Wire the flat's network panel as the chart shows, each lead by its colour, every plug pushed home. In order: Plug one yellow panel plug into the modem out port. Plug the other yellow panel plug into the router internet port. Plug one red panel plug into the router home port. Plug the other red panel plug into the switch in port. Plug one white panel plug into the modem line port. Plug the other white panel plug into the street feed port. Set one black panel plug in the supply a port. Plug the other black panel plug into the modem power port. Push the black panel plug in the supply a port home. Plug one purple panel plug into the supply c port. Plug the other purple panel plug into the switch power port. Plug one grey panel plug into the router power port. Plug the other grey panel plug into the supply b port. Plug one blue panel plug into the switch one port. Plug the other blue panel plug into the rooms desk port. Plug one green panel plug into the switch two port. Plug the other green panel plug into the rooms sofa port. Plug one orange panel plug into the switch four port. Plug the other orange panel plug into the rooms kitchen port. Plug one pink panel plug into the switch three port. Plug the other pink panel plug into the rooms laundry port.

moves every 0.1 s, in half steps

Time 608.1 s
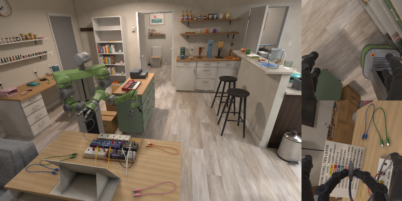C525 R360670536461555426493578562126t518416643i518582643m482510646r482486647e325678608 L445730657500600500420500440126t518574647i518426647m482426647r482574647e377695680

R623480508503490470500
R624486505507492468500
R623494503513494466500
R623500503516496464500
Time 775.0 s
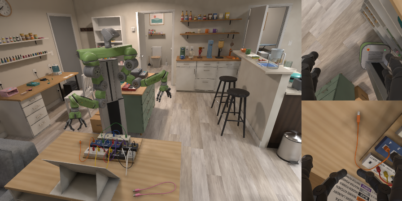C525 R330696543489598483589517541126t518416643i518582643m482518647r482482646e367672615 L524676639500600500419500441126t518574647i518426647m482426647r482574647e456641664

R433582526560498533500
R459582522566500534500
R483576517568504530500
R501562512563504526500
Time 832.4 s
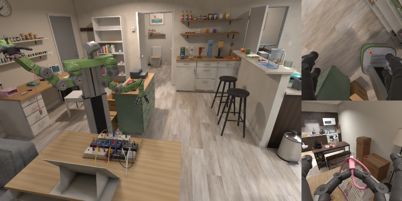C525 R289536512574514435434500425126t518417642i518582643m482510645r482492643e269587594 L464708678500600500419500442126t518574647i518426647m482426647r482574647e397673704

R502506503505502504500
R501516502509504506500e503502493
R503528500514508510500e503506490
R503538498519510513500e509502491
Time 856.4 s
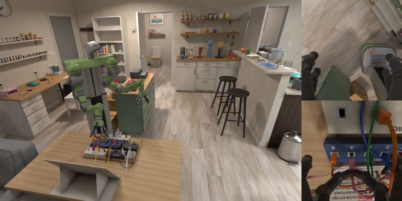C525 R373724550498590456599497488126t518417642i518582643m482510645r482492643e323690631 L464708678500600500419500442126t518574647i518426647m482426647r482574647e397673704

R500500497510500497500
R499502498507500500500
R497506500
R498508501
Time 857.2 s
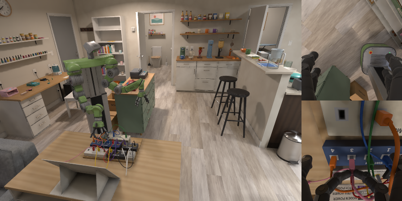C525 R373727550498592460599497488126t518417642i518582643m482510645r482491643e324690630 L464708678500600500419500442126t518574647i518426647m482426647r482574647e397673704

R498510501
R498508501
R498506501
hold
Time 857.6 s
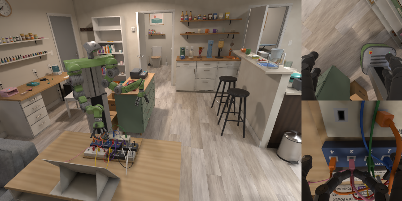C525 R373728550499592460599496488126t518417642i518582643m482510644r482491643e324690630 L464708678500600500419500442126t518574647i518426647m482426647r482574647e397673704

hold
R498508501
R498512501
R498516501
R498518501
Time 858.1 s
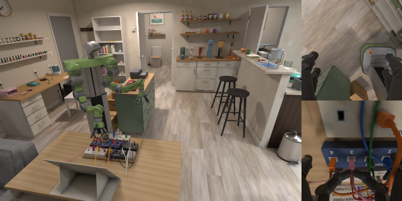C525 R373728550499591460599496488126t518417642i518582643m482509644r482491643e324690630 L464708679500600500419500442126t518574647i518426647m482426647r482574647e397673704

R498520501
R498522501
R498522501
R497524502
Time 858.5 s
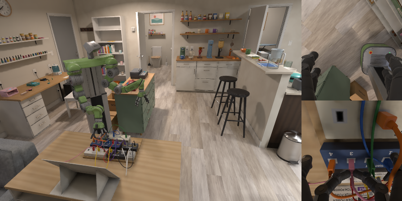C525 R374729550499591459599496488126t518417642i518582643m482509644r482490643e323691630 L464708679500600500419500442126t518574647i518426647m482426647r482574647e397673704

R497528502
R497532502
hold
hold
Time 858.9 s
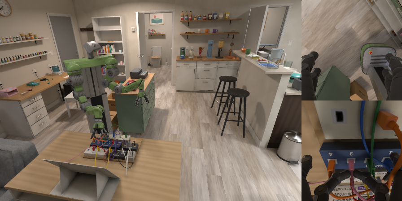C525 R374730550499591458599496488126t518417642i518582643m482509643r482490642e323691630 L464708679500600500419500442126t518574647i518426647m482426647r482574647e397673704

hold
hold
R497524502
R497516502
R497510502
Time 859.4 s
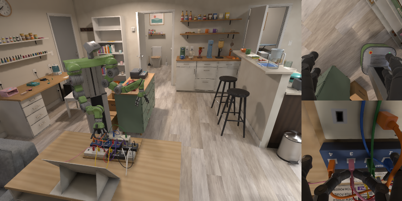C525 R374729550499591458599496488126t518417642i518582643m482509643r482490642e323691630 L464708679500600500419500442126t518574647i518426647m482426647r482574647e397674704

R497504502
hold
R498504504m500488495
Rm500487493
hold
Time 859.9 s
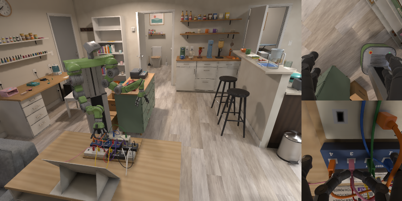C525 R373729550499592460599496488126t518417642i518582643m482509643r482491643e323691630 L464708678500600500419500442126t518574647i518426647m482426647r482574647e397673704

Rt500504503m500507500r500495499
Rt500499500m500514499r500486498
Rt500499500m500513498r500488497
Rt500498499m500513500r500489501
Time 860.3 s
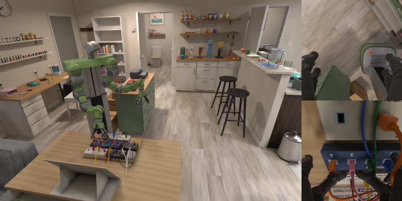C525 R373730550498592460599497488126t518417643i518582643m482518641r482481640e323691630 L464708678500600500419500442126t518574647i518426647m482426647r482574647e397673704

Rm500504503r500498504
Rm500500505r500502505
Rm500498504r500506504
R499502498r500510503
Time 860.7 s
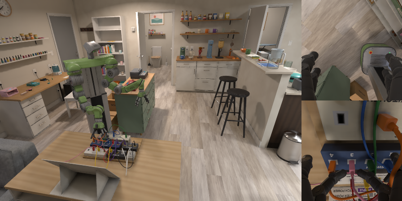C525 R373730551498592460599497488126t518416643i518582643m482518645r482482646e323691630 L464708678500600500419500442126t518574647i518426647m482426647r482574647e397673704

Rt500501500m500500501r500502502
Rm500501501r500499501
Rr500496500
hold
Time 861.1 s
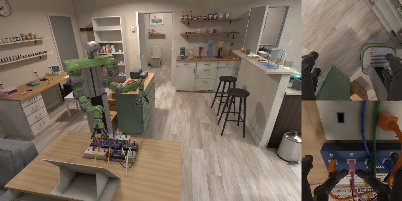C525 R373730550498592460599497488126t518418643i518582643m482516646r482483647e323691630 L464708678500600500419500442126t518574647i518426647m482426647r482574647e397673704

Rt500499500
R498498501
R499484508
R499466516
R500442524
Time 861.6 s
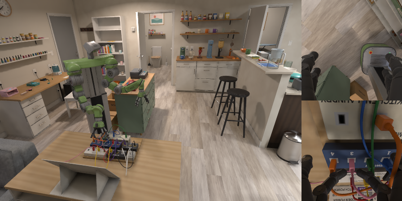C525 R373727552498592460599497488126t518416643i518582643m482517646r482482647e323690631 L464708678500600500419500442126t518574647i518426647m482426647r482574647e397673704

R500422534
R500402542e506474505
R497388541501496502500e513470498
R480384514499480508500
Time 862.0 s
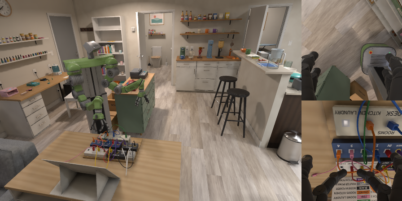C525 R374708559499592460599497489126t518416643i518582643m482518646r482482647e324685632 L464708679500600500419500441126t518574647i518426647m482426647r482574647e397673704

R463388482494464516500
R446394460493452525500
R441398449491448529500
R436404442490448534500
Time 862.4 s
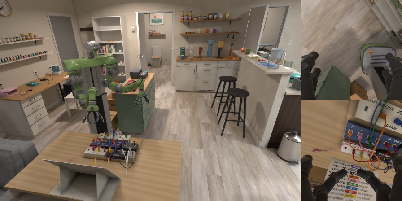C525 R365686553498589455597512520126t518416643i518582643m482518646r482482647e326678626 L464708678500600500419500442126t518574647i518426647m482426647r482574647e397673704

R433410437490452537500
R428420431490454541500
R425430426491456546500
R420448422493456552500
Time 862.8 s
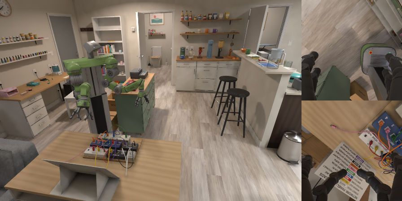C525 R350669538490585448578539549126t518416643i518582643m482518646r482482647e327672615 L464708678500600500419500442126t518574647i518426647m482426647r482574647e397673704

R419466421496458557500
R421492424501460560500
R427516429505462563500
R435544436509464565500
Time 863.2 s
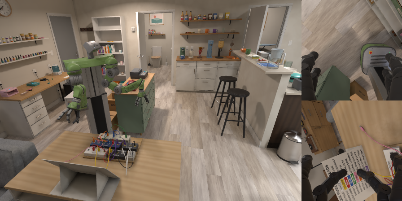C525 R334667522473578443539563568126t518416643i518582643m482518646r482482647e328675603 L464708678500600500419500442126t518574647i518426647m482426647r482574647e397673704

R441562441515466566500
R448582448518468566500
R456596455521468564500
R465610461525468563500
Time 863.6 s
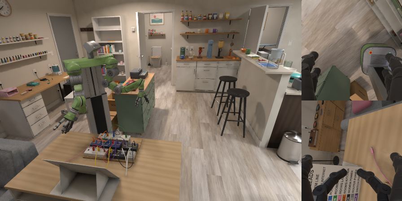C525 R323682510453568444492560580126t518416643i518582643m482518646r482482647e326683603 L464708678500600500419500442126t518574647i518426647m482426647r482574647e397673704

R471616467527468562500
R479622474530468559500
R485624479534468557500
R493616483533468553500
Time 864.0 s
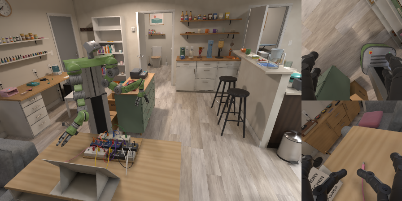C525 R317705504438557447455529584126t518416643i518582643m482518646r482482647e325688606 L464708678500600500419500442126t518574647i518426647m482426647r482574647e397673704

R496604488530470545500
R500586493523478533500
R500570497514486520500
R500552500506492508500
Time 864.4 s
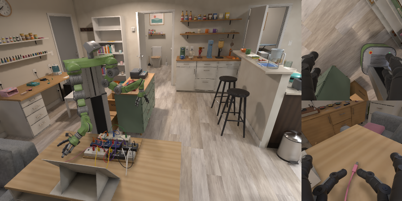C525 R317723502433550446438501579126t518416643i518582643m482518646r482482647e326689605 L464708678500600500419500442126t518574647i518426647m482426647r482574647e397673704

R500536503
R500520503
R500508503500500500500
hold
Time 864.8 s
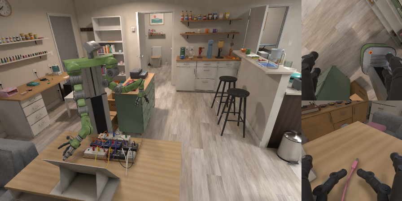C525 R317728502433550446437500578126t518416643i518582643m482518646r482482647e326690605 L464708678500600500419500442126t518574647i518426647m482426647r482574647e397673704

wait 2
R498498501
R493504497e501510494
R487514492500504500500
R477526485500506500500
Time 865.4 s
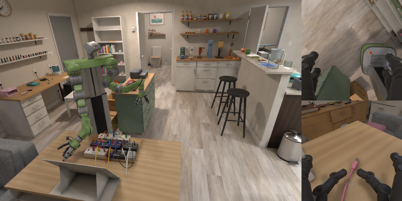C525 R315730501432550446438500578126t518416643i518582643m482518646r482482647e326691604 L464709678500600500419500442126t518574647i518426647m482426647r482574647e397674704

R471534477500508500500
R472542481500508500500
R485540489
R494534499
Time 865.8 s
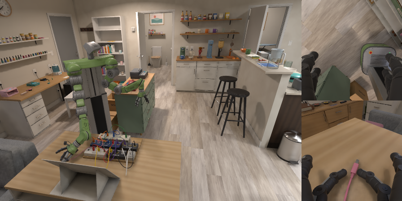C525 R311738497429550450442500581126t518416643i518582643m482518646r482482647e327686597 L464708678500600500419500442126t518574647i518426647m482426647r482574647e397674704

R500526503
R501516504
hold
hold
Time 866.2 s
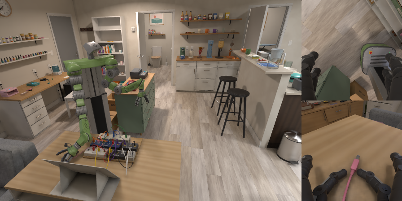C525 R311742497430550450442500581126t518416643i518582643m482518646r482482647e327684596 L464708678500600500419500442126t518574647i518426647m482426647r482574647e397674704

Rm500491500r500499500
Rm500486498r500516497
Rm500481496r500519496
Rm500480494
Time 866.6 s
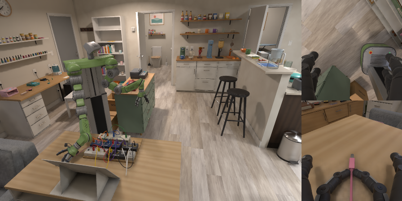C525 R311742497430550450442500581126t518416643i518582643m482508646r482490646e327684596 L464708678500600500419500442126t518574647i518426647m482426647r482574647e397674704

Rm500479492
Rm500477488
Rm500477487
Rm500479488
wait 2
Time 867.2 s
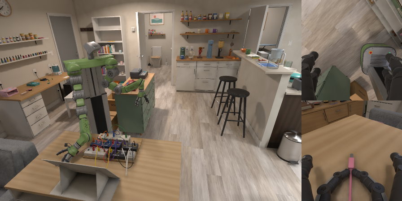C525 R311741497430550450442500581126t518416642i518582643m482506647r482489647e327684596 L464708678500600500419500442126t518574647i518426647m482426647r482574647e397674704

Rm500492493r500516491
hold
hold
Rm500489494r500513493
hold
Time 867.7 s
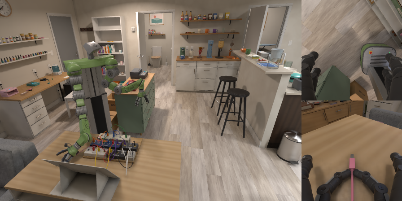C525 R311742497430550450442500581126t518416642i518582643m482509645r482491645e327684596 L464708678500600500419500442126t518574647i518426647m482426647r482574647e397674704

Rr500512493
hold
hold
R498498501
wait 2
R498480501
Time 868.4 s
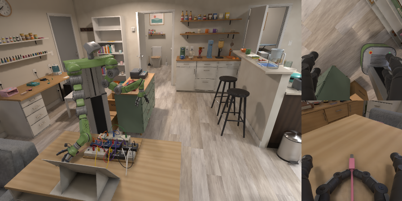C525 R311742497430550450442500581126t518416642i518582643m482509645r482491644e327684596 L464708678500600500419500442126t518574647i518426647m482426647r482574647e397674704

R497460502498502497500
R496434505492506489500
R492414513485512479500
R489394523477518465500
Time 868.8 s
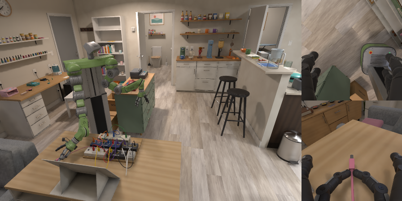C525 R310728499433554450447512584126t518416643i518582643m482509645r482491644e324689601 L464708678500600500419500442126t518574647i518426647m482426647r482574647e397673704

R489382533473524455500
R490378541471526449500
R493382549472528447500
R498394558473530445500
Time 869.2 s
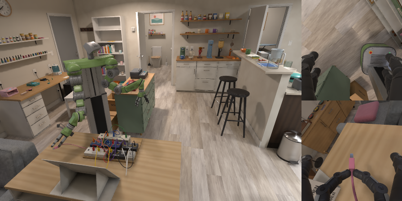C525 R309704507446566448473544585126t518416643i518582643m482509645r482491644e320691607 L464708678500600500419500442126t518574647i518426647m482426647r482574647e397673704

R505402565475530444500
R512414572479532444500
R521424578482532444500
R533436584484534443500
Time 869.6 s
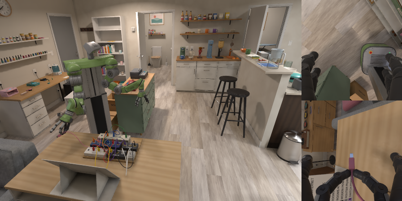C525 R313688522463576447511560579126t518416643i518582643m482509645r482491644e317690611 L464708678500600500419500442126t518574647i518426647m482426647r482574647e397674704

R544448589486536443500
R556460592489538444500
R568472594492540444500
R579486593494542447500
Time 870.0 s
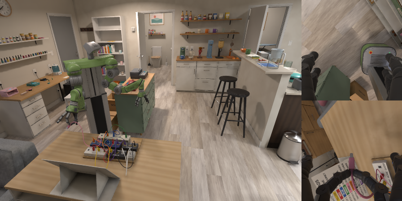C525 R325680541481583447554554565126t518416643i518582643m482509645r482491644e317686621 L464708678500600500419500442126t518574647i518426647m482426647r482574647e397674704

R587498590497544451500
R592512587499546454500
R595522582500546456500
R599534577500548458500
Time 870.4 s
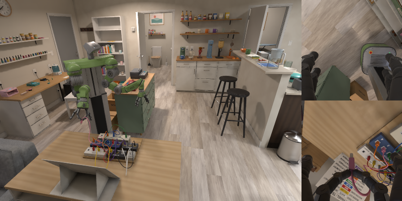C525 R344683559491586450585533542126t518416643i518582643m482509645r482491644e316681634 L464708678500600500419500442126t518574647i518426647m482426647r482574647e397674704

R600544571499550461500
R600556564499552464500
R595566557497554465500
R587580549497554468500
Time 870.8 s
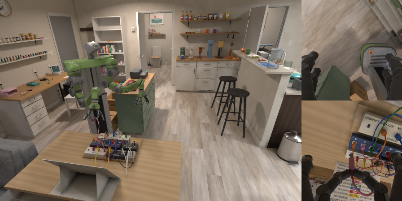C525 R364694571494587450599511506126t518416643i518582643m482509645r482491644e316682641 L464708678500600500419500442126t518574647i518426647m482426647r482574647e397674704

R573590536496548474500
R549598524496530483500
R524598513
R506588505
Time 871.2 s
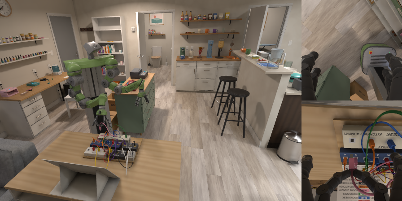C525 R373714575492586449599502488126t518416643i518582643m482509645r482491644e316687644 L464708678500600500419500442126t518574647i518426647m482426647r482574647e397674704

R500572503
R498552501
R498538501
R498520501502500499500
